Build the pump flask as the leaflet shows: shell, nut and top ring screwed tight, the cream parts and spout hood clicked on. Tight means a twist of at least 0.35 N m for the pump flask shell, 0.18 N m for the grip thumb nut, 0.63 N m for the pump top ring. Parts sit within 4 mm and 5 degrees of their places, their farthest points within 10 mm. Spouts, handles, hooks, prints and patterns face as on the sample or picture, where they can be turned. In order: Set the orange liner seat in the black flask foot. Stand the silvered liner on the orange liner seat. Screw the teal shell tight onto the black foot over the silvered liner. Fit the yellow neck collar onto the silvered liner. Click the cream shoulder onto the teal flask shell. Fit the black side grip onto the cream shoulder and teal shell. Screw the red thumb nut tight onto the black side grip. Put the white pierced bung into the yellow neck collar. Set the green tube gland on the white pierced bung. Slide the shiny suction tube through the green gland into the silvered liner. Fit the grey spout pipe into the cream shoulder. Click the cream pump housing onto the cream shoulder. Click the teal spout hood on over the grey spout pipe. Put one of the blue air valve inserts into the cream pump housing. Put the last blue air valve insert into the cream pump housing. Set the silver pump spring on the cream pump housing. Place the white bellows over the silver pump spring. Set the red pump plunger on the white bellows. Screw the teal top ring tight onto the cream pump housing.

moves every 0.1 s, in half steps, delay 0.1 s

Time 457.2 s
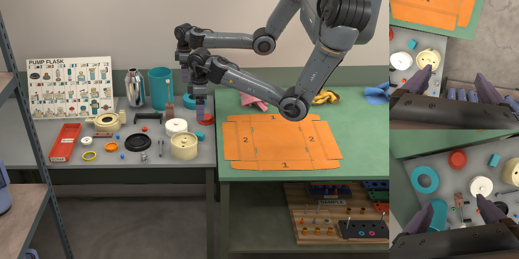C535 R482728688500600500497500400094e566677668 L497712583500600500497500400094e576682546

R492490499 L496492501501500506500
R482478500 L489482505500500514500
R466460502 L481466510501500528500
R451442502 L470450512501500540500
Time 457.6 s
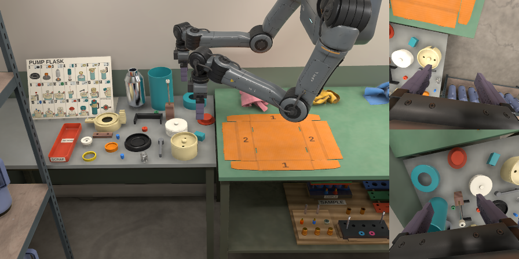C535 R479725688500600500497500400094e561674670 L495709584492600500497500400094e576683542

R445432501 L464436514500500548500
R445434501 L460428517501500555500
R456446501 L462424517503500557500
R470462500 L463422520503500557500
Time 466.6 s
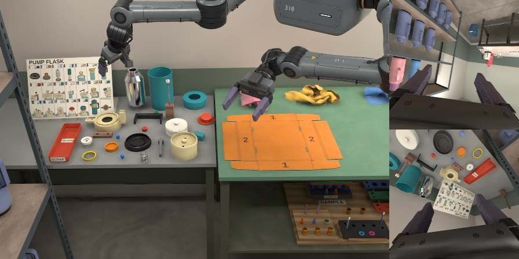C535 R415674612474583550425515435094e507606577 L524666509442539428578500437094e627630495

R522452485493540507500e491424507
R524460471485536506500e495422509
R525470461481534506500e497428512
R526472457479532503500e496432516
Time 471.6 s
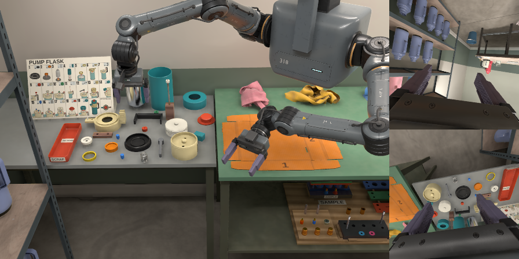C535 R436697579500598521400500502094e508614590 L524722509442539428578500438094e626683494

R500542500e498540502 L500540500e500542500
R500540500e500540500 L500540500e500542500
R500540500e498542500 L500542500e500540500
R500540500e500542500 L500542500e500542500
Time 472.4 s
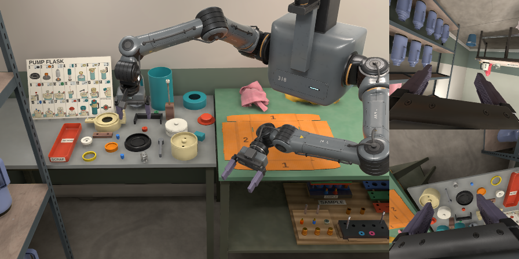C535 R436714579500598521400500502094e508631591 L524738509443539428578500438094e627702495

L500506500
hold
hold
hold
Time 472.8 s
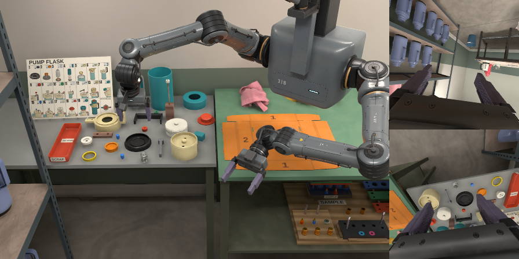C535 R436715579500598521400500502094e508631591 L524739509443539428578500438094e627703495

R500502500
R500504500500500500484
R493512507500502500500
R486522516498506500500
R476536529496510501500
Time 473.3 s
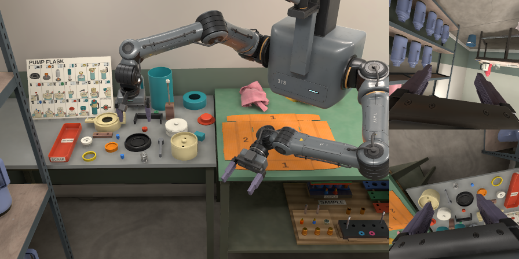C535 R435717580501598521400500504090e507633591 L525740509442539428578500438094e627703495

R467550540496512503500
R458566549494516503500
R453574555492518503500
R448576560492518503500
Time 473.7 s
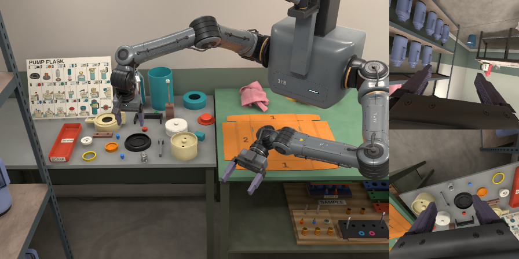C535 R427729590501599516401499515078e498640594 L525740509442539428578500437094e627703495

R448576560494518503500
R450578558494520503500
R451576556492518503500
R450576558492518503500
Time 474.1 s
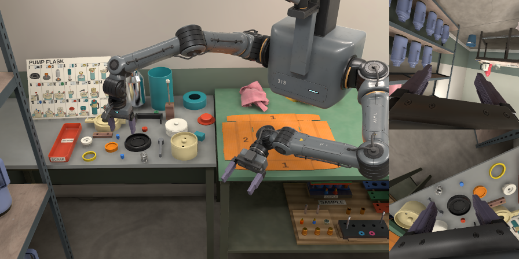C535 R415747603501599510404498529078e485651603 L524740509442539428578500437094e627703495

R450576558492520503500
R450576558492520503500
R451576556492518503500e455582573
R455568551494516501500e461588574
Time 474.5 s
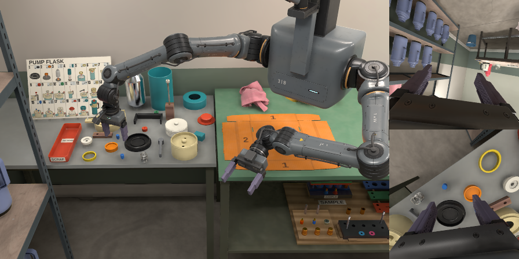C535 R404764616501600504410499543078e474666618 L524740509442539428578500437094e627703495

R465558542494514501500e471578571
R472542529496510501500e484560561
R481528520496506501500e488542545
R491512509
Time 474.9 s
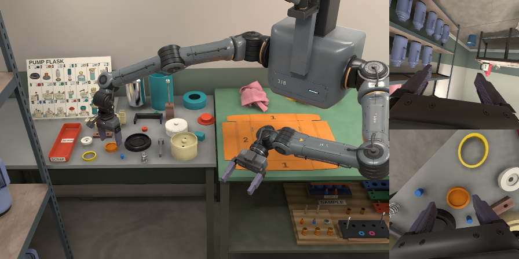C535 R397775625501600501414500552078e469680632 L524740509442539428578500437094e627703495

hold
R498500498500500500500
hold
hold
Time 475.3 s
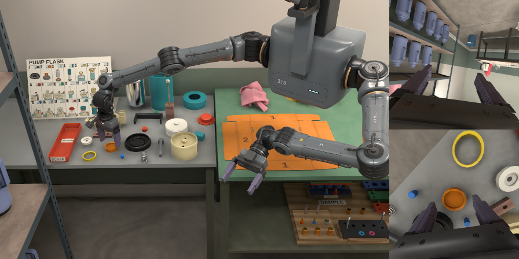C535 R396776625500600500415500552078e469681633 L524740509442539428578500438094e627703495

hold
hold
R502514500
R502528502
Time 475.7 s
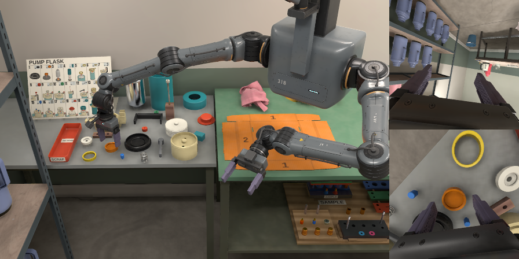C535 R396776626500600500415500552078e469682633 L524740509442539428578500438094e627703495

R502532502
R500528500
R500516498
R500506500
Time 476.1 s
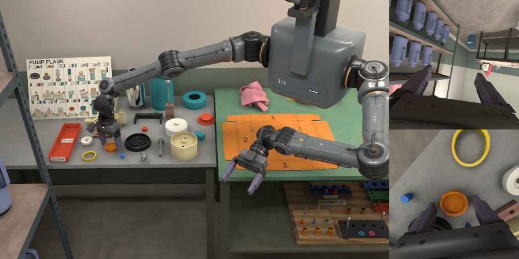C535 R396783626501600500415501552078e469687635 L525740509442539428578500437094e627703495

hold
hold
R500500500500500500477
hold
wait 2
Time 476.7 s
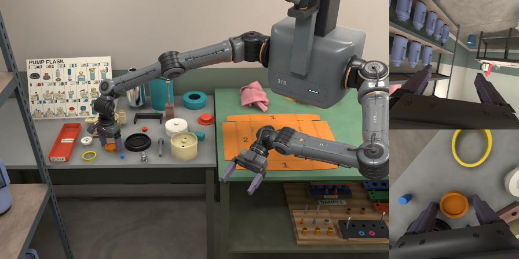C535 R396783626500600500415500552078e469687635 L524740509442539428578500438094e627703495

hold
hold
R500496500
R500484500
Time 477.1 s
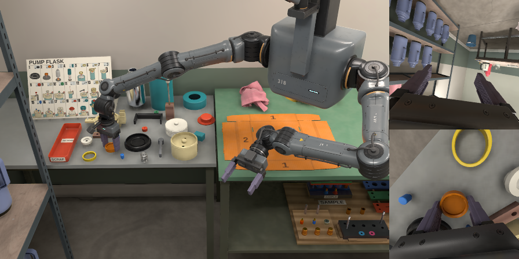C535 R396783626500600500415500552057e469687635 L524740509442539428578500438094e627703495

R506472501
R532466506
R557462513
R580460522e539436394
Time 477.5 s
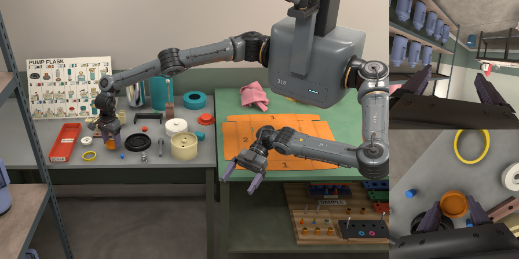C535 R401777627500600500415500552057e472675622 L524740509442539428578500438094e627703495

R593468530e545456401 Le500498500
R589484529
R574502521
R551518514
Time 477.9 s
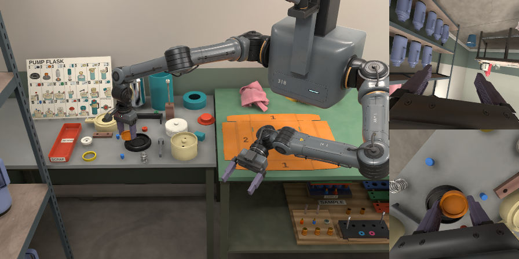C535 R419771633500600499415500552057e480668604 L525740509443539428578500438094e627703495

R527522509
R512514503
hold
hold
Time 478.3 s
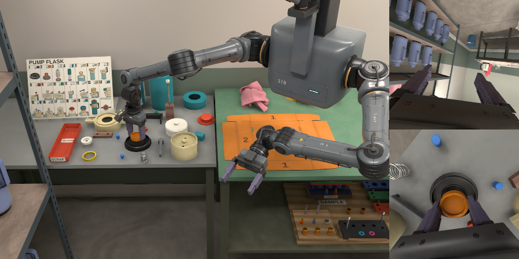C535 R425775634500600500415500552057e481670602 L525740509442539428578500438094e627703495

hold
R500508500
R500518500
R500524500
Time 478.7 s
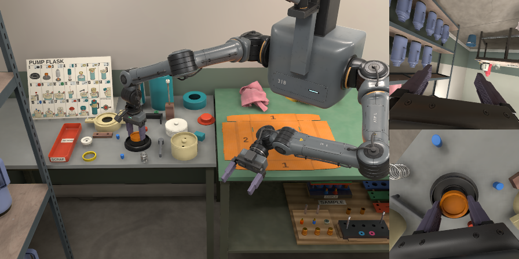C535 R425776634500600500415500552057e481671603 L524740509442539428578500437094e627703495

R500526500
R500522500
R500514500
R502508500
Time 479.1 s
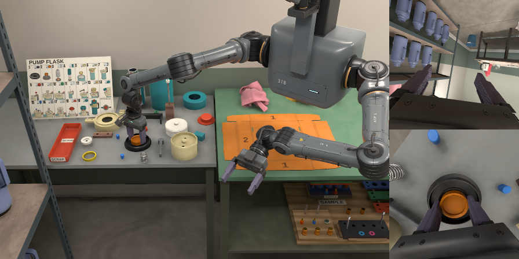C535 R425781634500600500415500552057e481674603 L525740509442539428578500438094e627703495

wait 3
R502500500
hold
R500500500
hold
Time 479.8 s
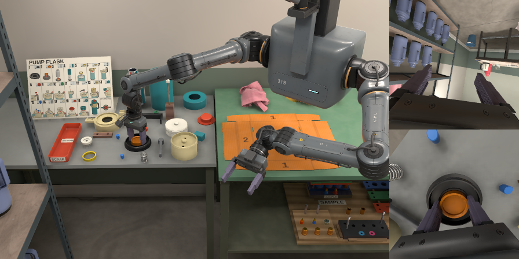C535 R425781634500600500415500552057e481674603 L524740509442539428578500437094e627703495

R500500500500500500511
hold
hold
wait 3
R500494500
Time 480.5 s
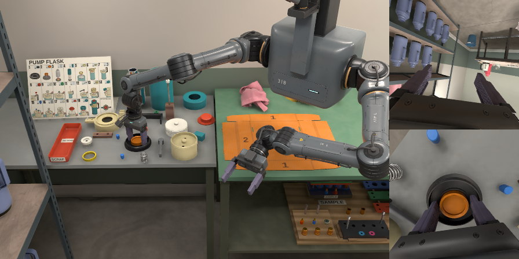C535 R425781634500600500415500552068e481674603 L524740509442539428578500438094e627703495

R500480500
R497462510500502500500
R494446533500508500500
R491434557500512500500
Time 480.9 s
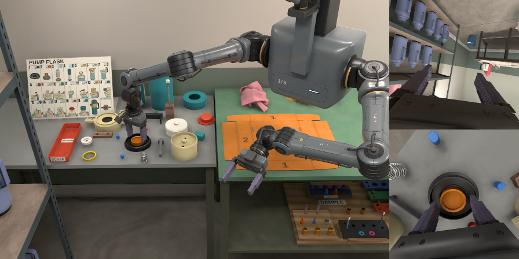C535 R424773637500600500416500554068e480669604 L525740508442539428578500438094e627703495

R491424575500514500500
R492420582500516500500
R490418583500518500500
R490418583500518500500
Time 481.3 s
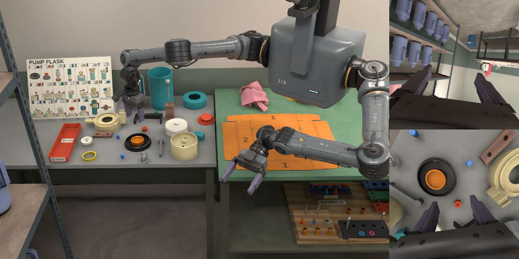C535 R422755655500600500423500564068e477659613 L524740509442539428578500437094e627703495

R490418583500518498500e490436565
R490420583500518498500e493432574
R489422585500516500500e497444570
R491428590500516500500e500446581
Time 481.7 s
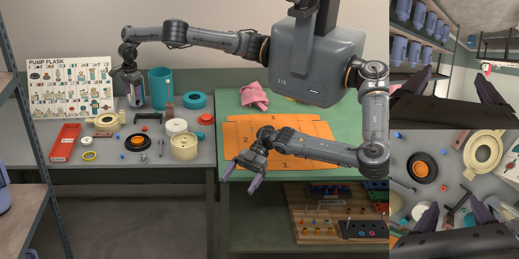C535 R420737674500600500433500574068e475646628 L524740509442539428578500437094e627703495

R490440597500518500500e501456593
R487458605502518500500e498478598
R488478611502518500500
R488492609500518500500
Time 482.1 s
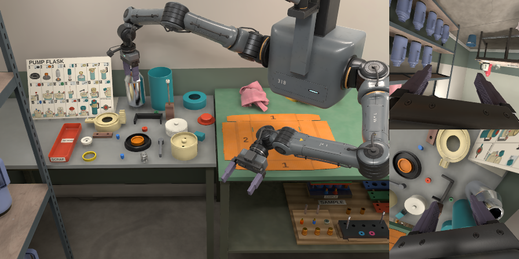C535 R417727697500600500444500583068e475640650 L524740509442539428578500437094e627703495

R488498599500514500500
R490500581500510500500
R493502556500508502500
R496502532500506502500
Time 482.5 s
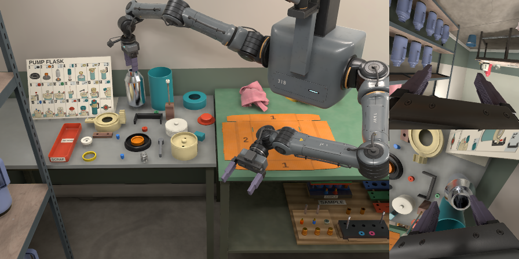C535 R415727715500600499452501587068e476644670 L524740509442539428578500437094e627703495

R498500514
R498500502502500500500
R498500500
hold
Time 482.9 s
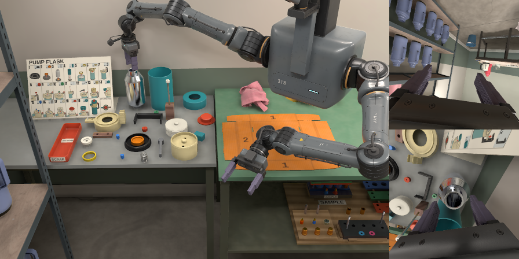C535 R415727717500600500452500588068e476645672 L524740509442539428578500438094e627703495

R502504500
R502512500
R500522500
R500532500
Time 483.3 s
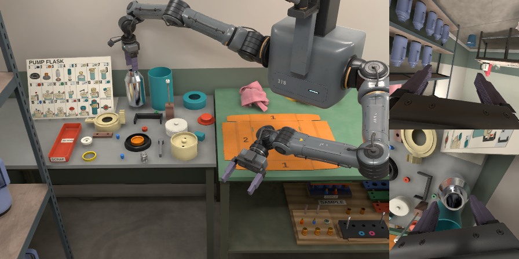C535 R415730717500600500452500588068e475646671 L524740509443539428578500438094e627703495

R502534500
R502528500
R500520500
hold
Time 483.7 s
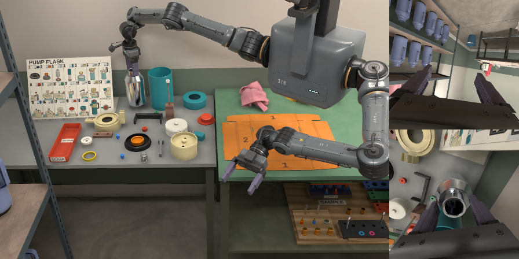C535 R415736717500600500452500588068e474649671 L524740509443539428578500438094e627703495

hold
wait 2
R500500500500500500474
hold
hold
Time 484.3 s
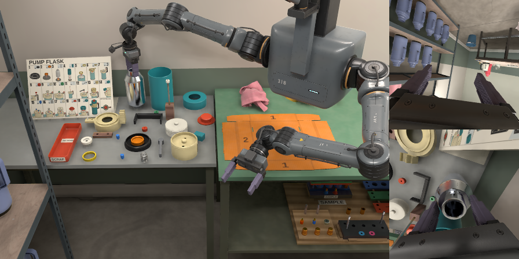C535 R415736717500600500452500588062e474649671 L524740509442539428578500437094e627703495

hold
hold
hold
hold
R500488496
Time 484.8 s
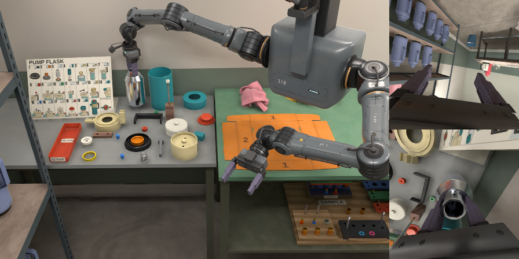C535 R415736717500600500452500588047e474649671 L524740509442539428578500438094e627703495

R501474490
R504466468
R509466441
R513464415
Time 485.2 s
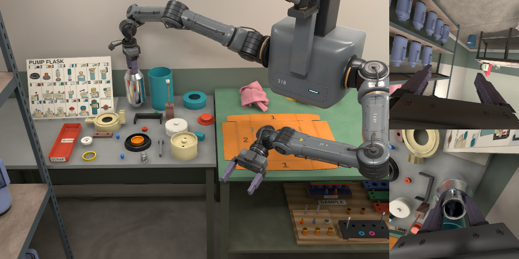C535 R416730710500600500452500588047e474643662 L524740509442539428578500438094e627703495

R514462401
R515468395
R515476393
R516488391
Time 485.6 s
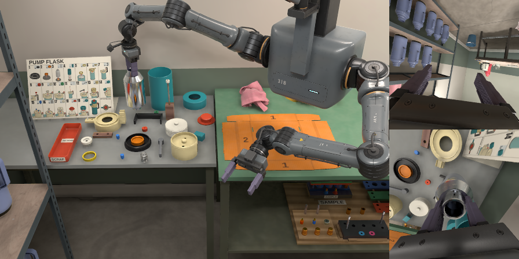C535 R420723687500600501452499588047e477636640 L524740509443539428578500438094e627703495

R512498389
R510506388
R510510388
R510512390e530492433
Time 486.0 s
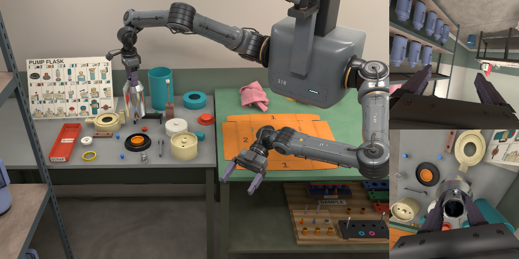C535 R422724661500600500452500588047e483634621 L524740509443539428578500438094e627703495

R509512392
R508510400
R506508416
R503506440
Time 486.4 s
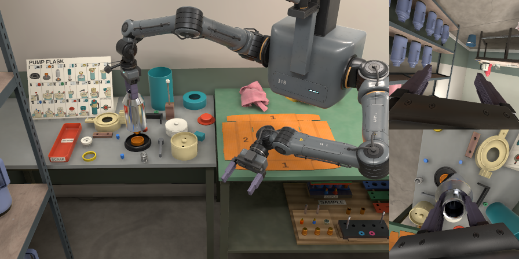C535 R424727639500600500452500588047e490634609 L525740509443539428578500438094e627703495

R503504460
R501502478
hold
hold
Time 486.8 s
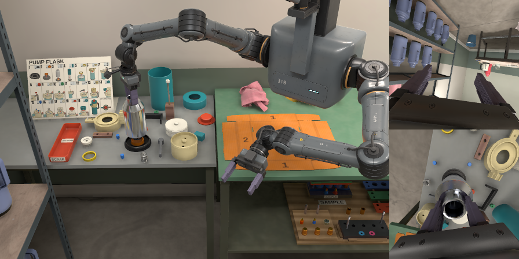C535 R425728634500600500452500588047e491634607 L525740509442539428578500438094e627703495

hold
R500508500
R500518500
R500522500
R502520500
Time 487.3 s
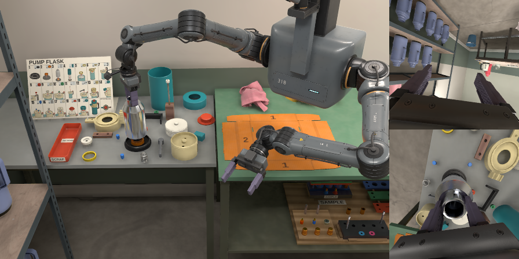C535 R425730634500600500452500588047e490636606 L525740509442539428578500438094e627703495

hold
R500502500
hold
hold
R500502500500500500537
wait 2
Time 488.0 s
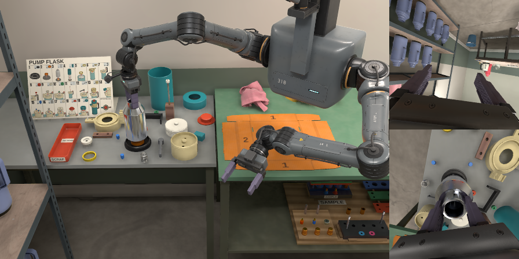C535 R425732634500600500452500588047e490636606 L524740509442539428578500438094e627703495

hold
hold
hold
hold
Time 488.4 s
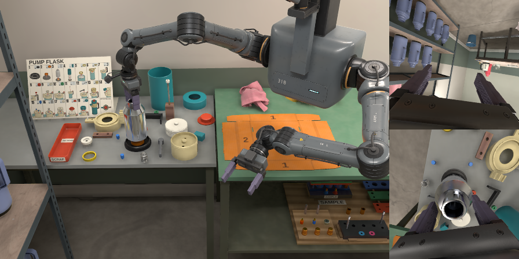C535 R425732634500600500452500588084e490637606 L524740509442539428578500438094e627703495

hold
R500498500
R500484500
R500468502
R501454508
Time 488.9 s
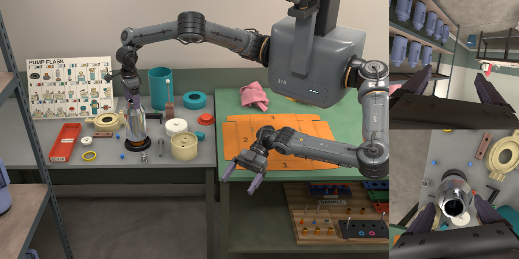C535 R425729634500600500452500588084e491635606 L525740509442539428578500438094e627703495

R507450523
R517464557
R525482588
R527494604
